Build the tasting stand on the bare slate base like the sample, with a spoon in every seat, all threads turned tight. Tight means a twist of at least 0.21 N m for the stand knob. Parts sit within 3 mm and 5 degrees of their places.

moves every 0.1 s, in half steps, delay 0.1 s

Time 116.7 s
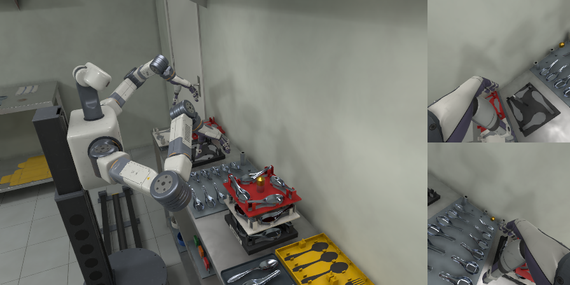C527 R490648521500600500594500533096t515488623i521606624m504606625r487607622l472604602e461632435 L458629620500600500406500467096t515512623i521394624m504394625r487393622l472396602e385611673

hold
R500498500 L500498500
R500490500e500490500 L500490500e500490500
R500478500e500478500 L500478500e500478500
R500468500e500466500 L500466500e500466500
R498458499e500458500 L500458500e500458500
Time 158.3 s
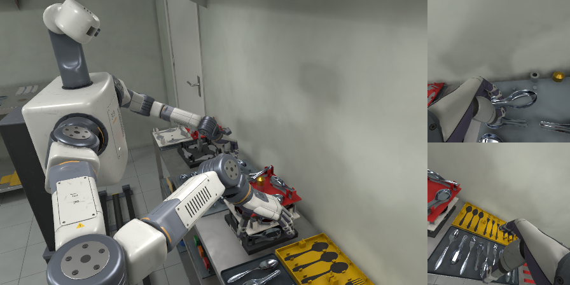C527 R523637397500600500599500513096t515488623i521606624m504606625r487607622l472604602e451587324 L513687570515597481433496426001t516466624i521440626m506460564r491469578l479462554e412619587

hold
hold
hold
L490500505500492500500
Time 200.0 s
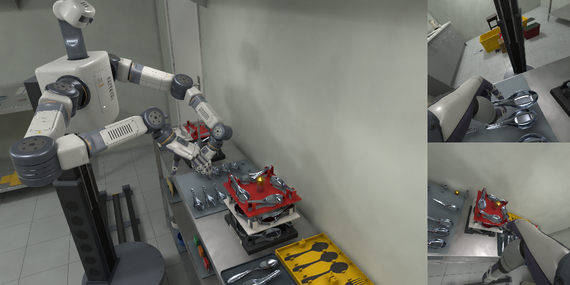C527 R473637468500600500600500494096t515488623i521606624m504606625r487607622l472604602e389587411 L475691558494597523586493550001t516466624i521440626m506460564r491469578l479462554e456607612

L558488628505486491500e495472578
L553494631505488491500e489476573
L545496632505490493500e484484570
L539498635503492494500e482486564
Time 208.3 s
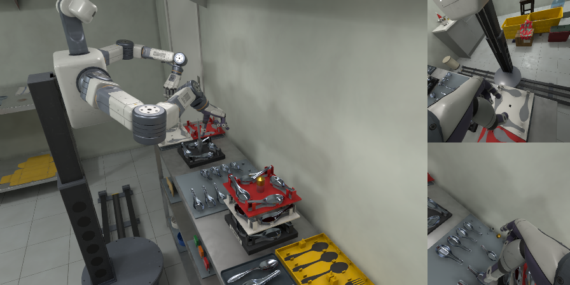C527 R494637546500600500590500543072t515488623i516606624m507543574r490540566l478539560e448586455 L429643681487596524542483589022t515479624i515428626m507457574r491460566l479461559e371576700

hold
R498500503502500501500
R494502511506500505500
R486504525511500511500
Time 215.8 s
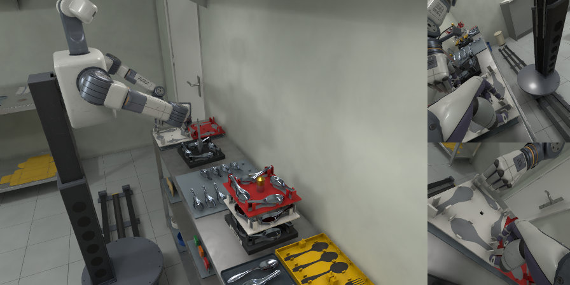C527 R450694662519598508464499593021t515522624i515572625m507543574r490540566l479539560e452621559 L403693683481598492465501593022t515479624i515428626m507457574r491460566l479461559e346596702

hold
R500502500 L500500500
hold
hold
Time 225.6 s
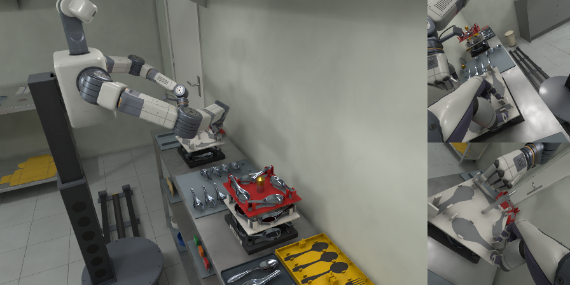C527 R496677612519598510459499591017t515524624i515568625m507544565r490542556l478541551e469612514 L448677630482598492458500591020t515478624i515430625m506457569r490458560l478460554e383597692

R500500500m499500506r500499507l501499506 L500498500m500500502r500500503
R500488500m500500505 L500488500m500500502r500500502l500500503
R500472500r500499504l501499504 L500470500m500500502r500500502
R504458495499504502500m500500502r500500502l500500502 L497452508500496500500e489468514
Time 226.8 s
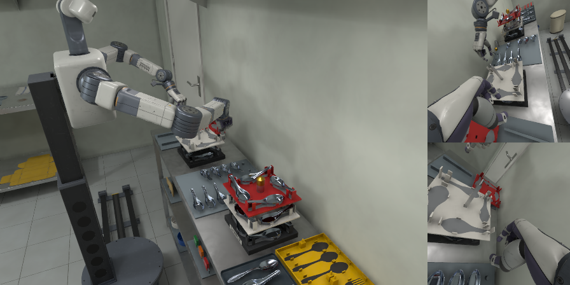C527 R505669598510600500509499600018t515523624i515570625m506543574r490540566l478539560e470606500 L441655649493599490415499552019t515477624i515429625m506456574r490460566l478461559e357578703

R553512417508586519500 L467444596511412499500
R557514413511592519500 L468442599513408500500
R559516407515596517500 L470448588512416501500
R560516405516598515500 L476456575509428502500
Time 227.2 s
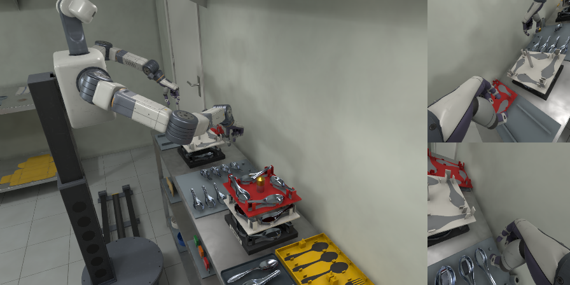C527 R514671583498600503561499579018t515523624i515570625m506543574r490540566l478539560e466606489 L434644667500600494400500497019t515477624i515429625m506456574r490460566l478461559e337576704

R560516405519598512500e473514459 L483470555508448503500
R559516407521598509500e476514466 L489480537505466504500
R556516407522598504500 L494490521503482502500
R554516406522598501500
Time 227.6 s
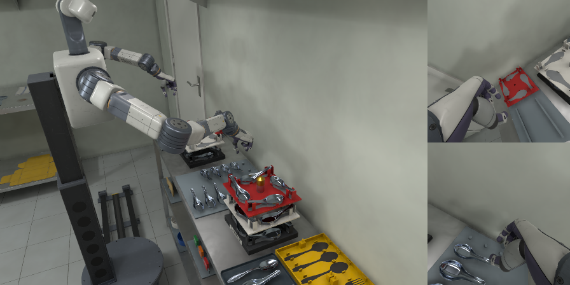C527 R526674565496598518597499526018t515523624i515570625m506543574r490540566l478539560e461609480 L430637679501600499408500460019t515477624i515429625m506456574r490460566l478461559e332575704

R553514407522596497500
R553516407522598494500
R551516410520598490500e491526511
R550518412517596488500
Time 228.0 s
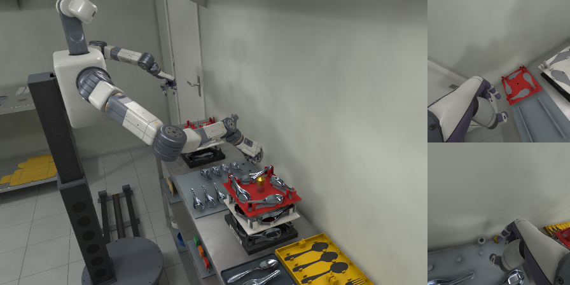C527 R538677545516594531589500455018t515523624i515570625m506543574r490540566l478539560e456616478 L430637680500600500410500457019t515477624i515429625m506456574r490460566l478461559e332575704

R548516418515590487500 L502500501
R542516429513582487500
R540520445509566489500
R535526464504548491500
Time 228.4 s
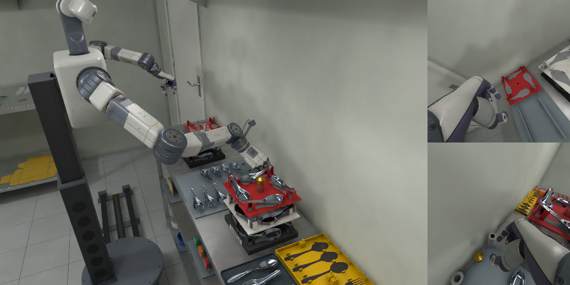C527 R548680529540589523550500413018t515523624i515570625m506543574r490540566l478539560e457621485 L430637680500600500410500457019t515477624i515429625m506456574r490460566l478461559e332575704

R529530482502530494500
R521528496501516496500
R512520501
R504510501
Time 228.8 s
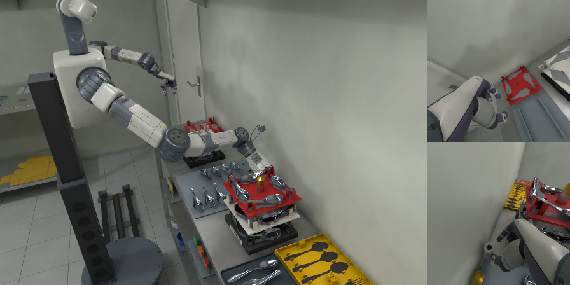C527 R553685525547587517534500406018t515523624i515570625m506543574r490540566l478539560e458624492 L430637680500600500410500457019t515477624i515429625m506456574r490460566l478461559e332575704

hold
hold
hold
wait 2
L500502500
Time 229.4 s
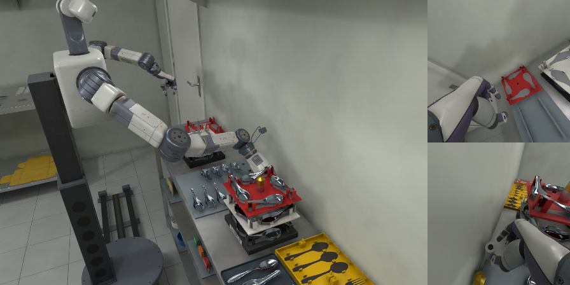C527 R554686525547586517533500406018t515523624i515570625m506543574r490540566l478539560e458624493 L430637680500600500410500457019t515477624i515429625m506456574r490460566l478461559e332575704

R500500500
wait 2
R503502500t500496500i500504500
R503506500
R507514500
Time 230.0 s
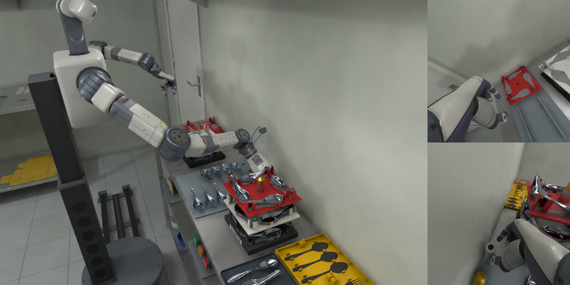C527 R554686525547586517533500406022t515521624i515573625m506543574r490540566l478539560e458624494 L430637680500600500410500457019t515477624i515429625m506456574r490460566l478461559e332575704

R510520503
R515524504
R514524505
R512520504
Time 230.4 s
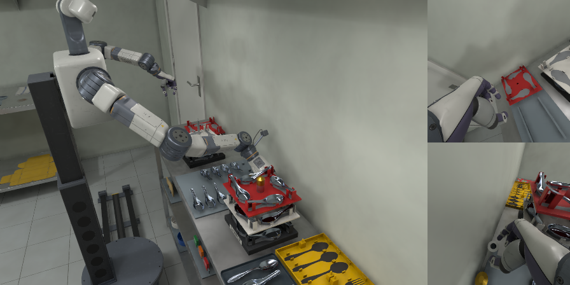C527 R556690526547587517533500406024t515520624i515574625m506543574r490540566l478539560e459625497 L430637680500600500410500457019t515477624i515429625m506456574r490460566l478461559e332575704

R506514502
hold
R500502500
hold
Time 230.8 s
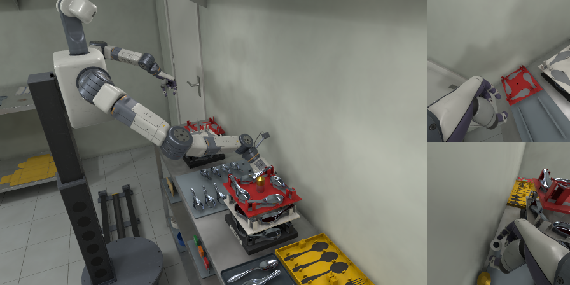C527 R557692526547586517533500406024t515520624i515574625m506543574r490540566l478539560e459626500 L430637680500600500410500457019t515477624i515429625m506456574r490460566l478461559e332575704

hold
Rt500506500i500497500 L499500502
hold
Ri500497500
Rt500504500i500497500
Rt500503500i500497500
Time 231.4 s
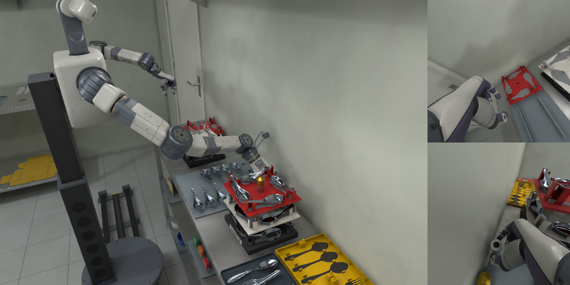C527 R557692526547586517533500406018t515525624i515572625m506543574r490540566l478539560e459626500 L430637680500600500410500457019t515477624i515429625m506456574r490460566l478461559e332576704

Rt500503500i500497500
Rt500504500i500497500
Ri500497500
Rt500499500i500501500
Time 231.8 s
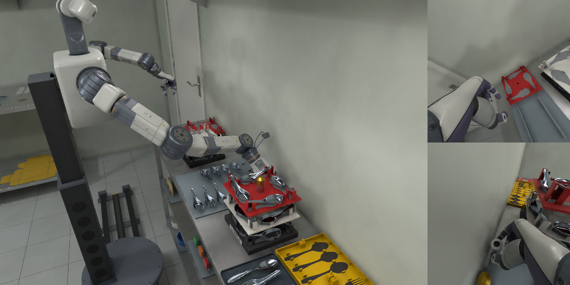C527 R557692526547586517533500406013t515528624i515569625m506543574r490540566l478539560e459626500 L430637680500600500410500457019t515477624i515429625m506456574r490460566l478461559e332576704

Rt500503499i500497499r500500499l501500499
Rt501508498i501492498m500500497r500500497l501500497
hold
Rm500500497r500500497l501500497
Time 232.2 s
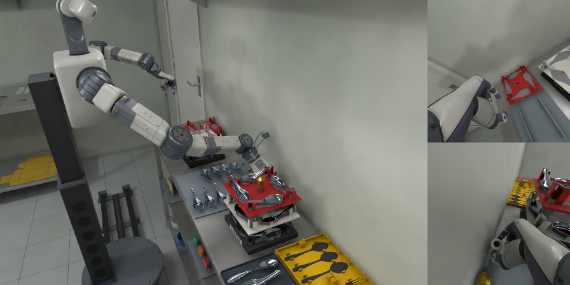C527 R557692526547587517533500406011t515529624i516568625m506543572r490540564l479539558e459626500 L430637680500600500410500457019t515477624i515429625m506456574r490460566l478461559e332576704

Rt500507498m500500497r500500497l501500497
Rm500500497
Rm500500497r500500497l500500498
Rm500500497r500501497l500500498
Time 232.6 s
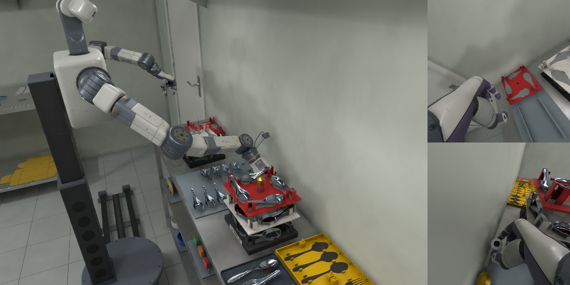C527 R557692526547587517533500406011t515530624i516568625m506543569r490540561l479539555e459626500 L430637680500600500410500457019t515477624i515429625m506456574r490460566l478461559e332576704

hold
R500490500m500500497r500501497l500501498e505490494
R499474502
R492454507500498500500
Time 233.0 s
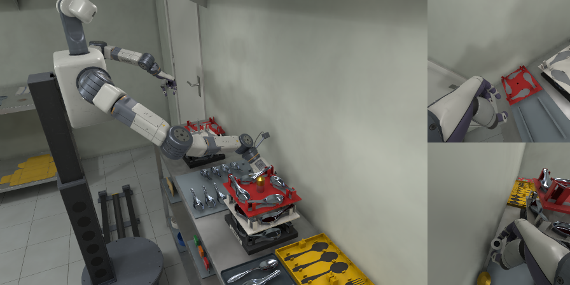C527 R557692526547587517533500406011t515530624i516568625m506543566r490541558l479539553e459625500 L430637680500600500410500457019t515477624i515429625m506456574r490460566l478461559e332575704

R481444521500492500500m500501498r500501499l500501499
R462442539500486500500
R444448560500480500500
R426450580500474500500m500501499r499501499l500501500e491494463 L500500500
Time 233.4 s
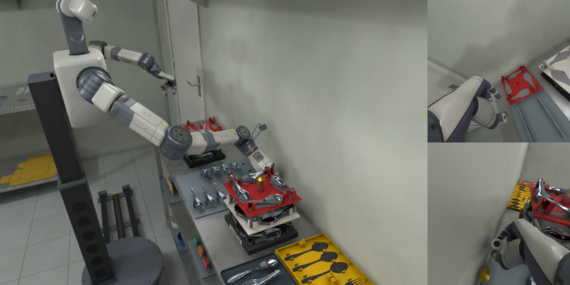C527 R554683530547586519537500407011t515530624i516568625m506544563r490542557l478541551e459623494 L430637680500600500410500457019t515477624i515429625m506456574r490460566l478461559e332575704

R417446592500470500500e495492471
R410446598500468500500e497492480
R408444601500468500500
R409446599499468502500
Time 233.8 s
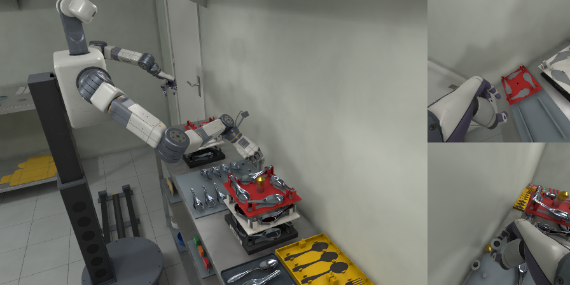C527 R536671549542586528556500417012t515530624i516568625m506545562r490543556l478542551e457622487 L430637680500600500410500457019t515477624i515429625m506456574r490460566l478461559e332575704

R409444602500468503500
R409444602502466501500e510498520
R409444602502466501500e514498528
R412444599500468500500e515498537
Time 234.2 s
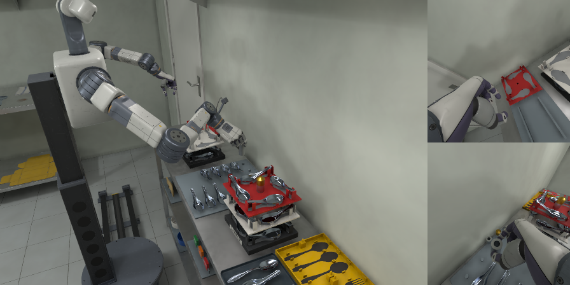C527 R518660569534587536573500431012t515530624i516568625m506545562r490543556l478542551e459622491 L430637680500600500410500457019t515477624i515429625m506456574r490460566l478461559e332575704

R411444600500468500500e515502549
R409444602500466500500e516502558
R411446600500468500500e517502563
R409444602502468501500e517500573
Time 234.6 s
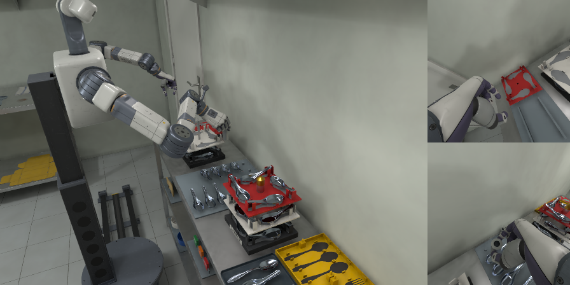C527 R503651586527587542584500446012t515530624i516568625m506545562r490543556l478542551e461622498 L430637680500600500410500457019t515477624i515429625m506456574r490460566l478461559e332575704

R409444602502468501500e515496579
R413444600500468500500e512494583
R416448594500468500500e510490586
R427458583500472500500e505492576
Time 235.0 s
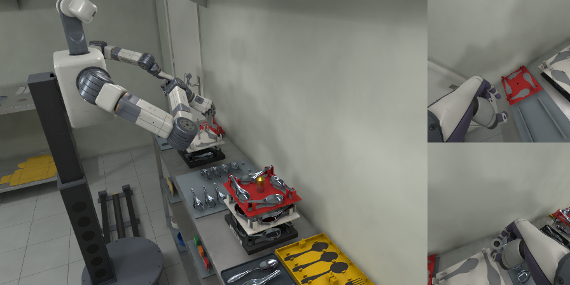C527 R483639608516587547595500468012t515530624i516568625m506545562r490543556l478542551e464621517 L430637680500600500410500457019t515477624i515429625m506456574r490460566l478461559e332575704

R441474568500478500500e501494561
R459496547500484500500
R479516524
R492522507
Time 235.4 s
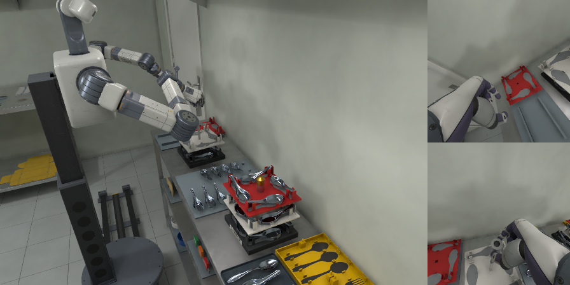C527 R472635621510587549598499481012t515530624i516568625m506545562r490543556l478542551e464621526 L430637680500600500410500457019t515477624i515429625m506456574r490460566l478461559e332575704

hold
hold
hold
hold
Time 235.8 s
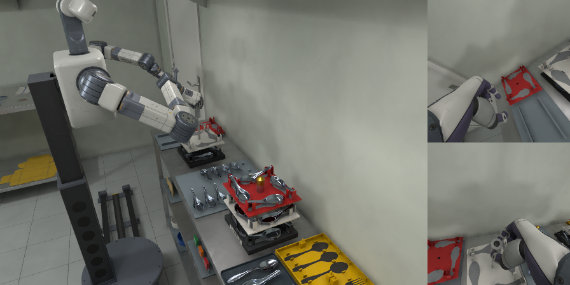C527 R471637621509587549598500482012t515530624i516568625m506545562r490543556l478542551e463622526 L430637680500600500410500457019t515477624i515429625m506456574r490460566l478461559e332575704

hold
R498500499
R496502499
R494506501
R496510502
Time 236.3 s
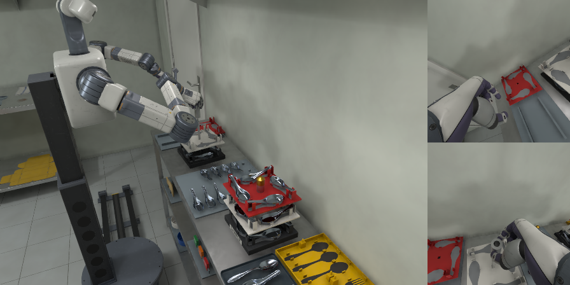C527 R471638621509587549598500481012t515530624i516568625m506545562r490543556l478542551e463622526 L430637680500600500410500457019t515477624i515429625m506456574r490460566l478461559e332575704

R498512499
R500512500502500501500
R501512498
R500512500
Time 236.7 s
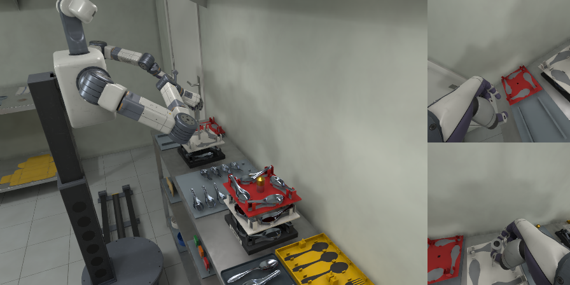C527 R470640621509586549598500482012t515530624i516568625m506545562r490543556l478542551e463623526 L430637680500600500410500457019t515477624i515429625m506456574r490460566l478461559e332575704

R500512500
R500512500
R500514500
R500514500
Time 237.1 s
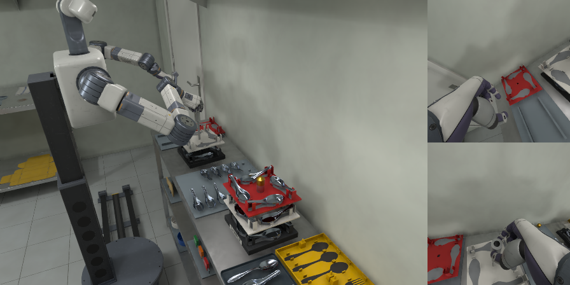C527 R471642621509586550598500482012t515530624i516568625m506545562r490543556l478542551e462624525 L430637680500600500410500457019t515477624i515429625m506456574r490460566l478461559e332575704

R500514500
R500512500
hold
hold
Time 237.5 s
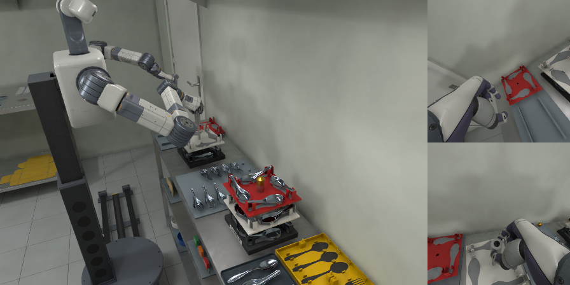C527 R471645621509586550598500482012t515530624i516568625m506545562r490543556l478542551e461626524 L430637680500600500410500457019t515477624i515429625m506456574r490460566l478461559e332575704

hold
R500516500e501500496
R500536500
R500560500
R498576499
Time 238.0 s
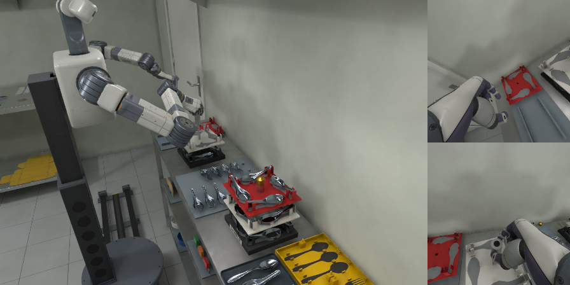C527 R471648621509586549598500482012t515530624i516568625m506545562r490543556l478542551e461626523 L430637680500600500410500457019t515477624i515429625m506456574r490460566l478461559e332575704

R498584499e481526485
R498580499e484522488
R500562500
R500546500
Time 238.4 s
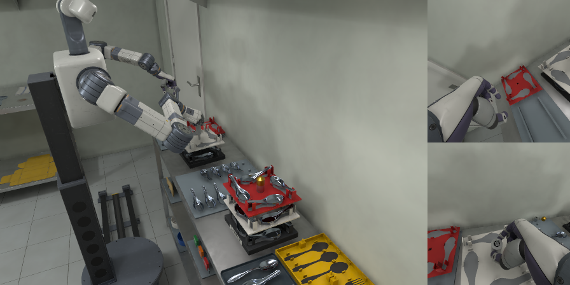C527 R471663621509586550598500481012t515530624i516568625m506545562r490543556l478542551e457631521 L430637680500600500410500457019t515477624i515429625m506456574r490460566l478461559e332576704

R500522500
hold
hold
hold
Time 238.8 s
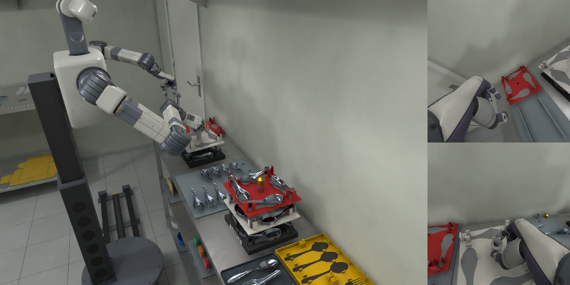C527 R471669621509586550598500482011t515530624i516568625m506545562r490543556l478542551e456633520 L430637680500600500410500457019t515477624i515429625m506456574r490460566l478461559e332576704

Rt500503499i500497499
Rt500501500i500500501
Rt500498500i500502500
Rt500497500i500503500
hold
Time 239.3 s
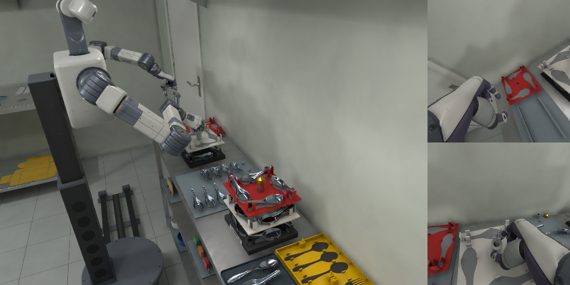C527 R470669621509586550598500482013t515529624i515569625m506545562r490543556l478542551e456633520 L430637680500600500410500457019t515477624i515429625m506456574r490460566l478461559e332576704

Rt500495500i500501500m500499502r500499501l500499501
Rm500499506r501497503l500500503
Rt500496500r500498506l500499504
Rm500500506r500499504l501497504
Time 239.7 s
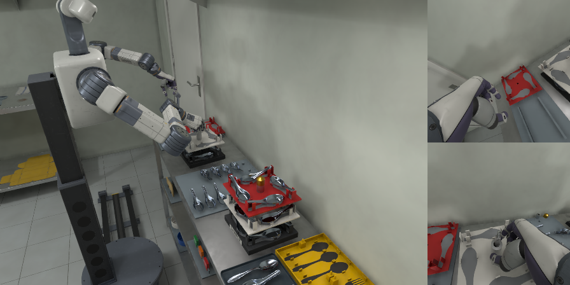C527 R470669621509586550598500482019t515524624i515571625m506544566r490541558l478541553e456633520 L430637680500600500410500457019t515477624i515429625m506456574r490460566l478461559e332576704

Ri500501500m500500506r500500503l501498504
R499490494r500500502l501499504
R498476486m500499503r500500502
R501462476m500500502r500500502
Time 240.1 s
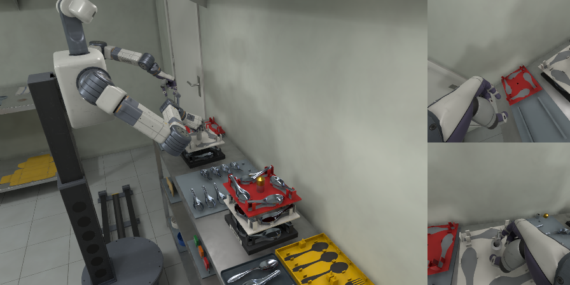C527 R470669621509586550598500482020t515522624i515572625m506544572r490540562l478539557e456633520 L430637680500600500410500457019t515477624i515429625m506456574r490460566l478461559e332576704

R504454465497498500500r500500502
R517466455496496502500r500500502l500500501e520472457
R534490448493492502500r500500502
R561520441490488503500
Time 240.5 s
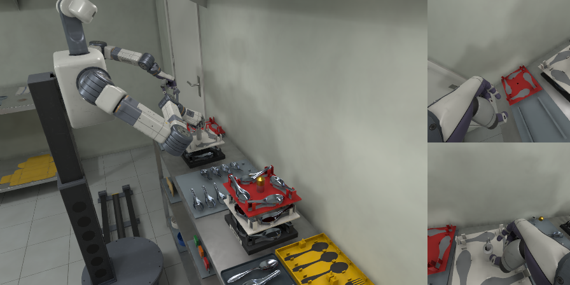C527 R471661614508587549599501483021t515522624i515572625m506544574r490540565l479539559e458630514 L430637680500600500410500457019t515477624i515429625m506456574r490460566l478461559e332576704

R582542429488482503500
R599554417485480503500e508458408
R608562409485478503500e507452412
R610564405483478502500e506452426
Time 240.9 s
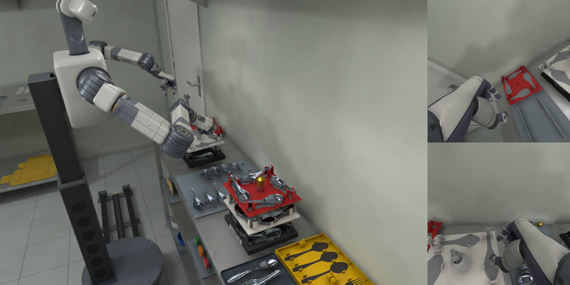C527 R488669599500591541600502495021t515522624i515572625m506544574r490540566l478539560e461621495 L430637680500600500410500457019t515477624i515429625m506456574r490460566l478461559e332575704

R610564405483478502500
R609562407482478501500
R600556415484478501500
R583554430487482500500
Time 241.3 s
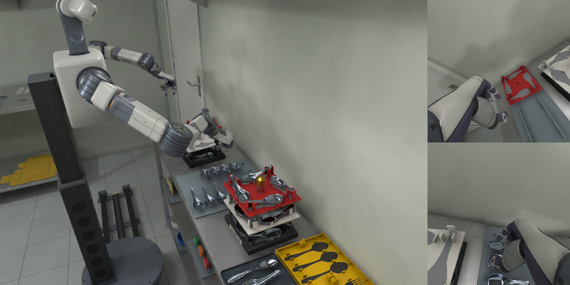C527 R506680582494595531600503508021t515522624i515572625m506544574r490540566l478539560e461616487 L430637680500600500410500457019t515477624i515429625m506456574r490460566l478461559e332575704

R564554446490488500500e506492502
R537550468494492498500e504500511
R519542485e501508511
R505530496498498499500
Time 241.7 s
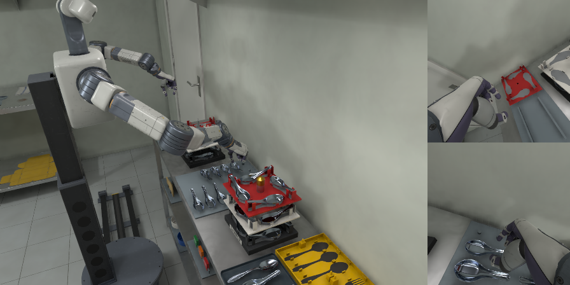C527 R520691571491597524598505517021t515522624i515572625m506544574r490540566l478539560e462613487 L430637680500600500410500457019t515477624i515429625m506456574r490460566l478461559e332575704

R500516500
hold
hold
hold
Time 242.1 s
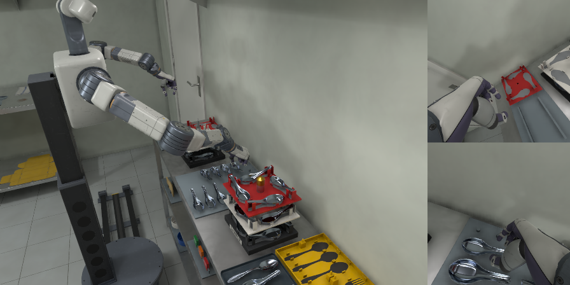C527 R520695570492597523598504518021t515522624i515572625m506544574r490540566l478539560e462615488 L430637680500600500410500457019t515477624i515429625m506456574r490460566l478461559e332576704

R500500500
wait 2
R500516497500498500500t500504500i499497500
R498530496500496500500
R498540496500496500500i500497500
R500534497
